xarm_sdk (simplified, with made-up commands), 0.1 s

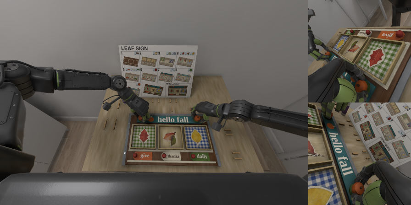R 369 -230 846, -1 1 -100, 77 63 0, 23, tips 15 28 124, 24 65 125, 6 67 125, -10 43 56, -22 42 50. L 373 71 848, 2 0 -100, 48 88 1, 22, tips 16 -29 124, 24 -65 125, 7 -68 125, -10 -43 56, -22 -42 51. Base. Head 0 56. Camera 93 0 1405, 56 0 -83, 0 -100 0
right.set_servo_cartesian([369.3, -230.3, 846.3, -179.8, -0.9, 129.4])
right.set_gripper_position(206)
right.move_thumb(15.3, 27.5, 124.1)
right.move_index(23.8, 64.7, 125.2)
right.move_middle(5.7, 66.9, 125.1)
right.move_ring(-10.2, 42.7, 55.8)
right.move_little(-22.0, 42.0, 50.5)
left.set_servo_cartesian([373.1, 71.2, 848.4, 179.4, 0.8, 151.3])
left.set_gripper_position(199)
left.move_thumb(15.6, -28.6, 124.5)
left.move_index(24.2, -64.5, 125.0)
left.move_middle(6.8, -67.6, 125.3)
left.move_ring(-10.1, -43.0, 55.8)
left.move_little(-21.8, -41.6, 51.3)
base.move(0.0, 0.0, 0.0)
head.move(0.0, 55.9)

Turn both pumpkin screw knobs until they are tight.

right.set_servo_cartesian([369.2, -231.9, 845.2, -179.4, -0.5, 112.4])
right.set_gripper_position(76)
right.move_thumb(16.7, 43.4, 118.9)
right.move_index(22.5, 55.0, 122.1)
right.move_middle(6.1, 56.4, 121.1)
right.move_ring(-10.5, 42.2, 55.7)
right.move_little(-21.6, 42.0, 50.4)
left.set_servo_cartesian([375.1, 71.0, 846.5, 179.1, 0.4, 135.3])
left.set_gripper_position(70)
left.move_thumb(15.6, -47.5, 118.5)
left.move_index(22.8, -55.2, 122.7)
left.move_middle(5.8, -54.5, 121.3)
left.move_ring(-10.2, -43.3, 55.5)
left.move_little(-21.1, -40.8, 51.7)
base.move(-0.1, 0.0, 0.0)
head.move(0.1, 56.0)
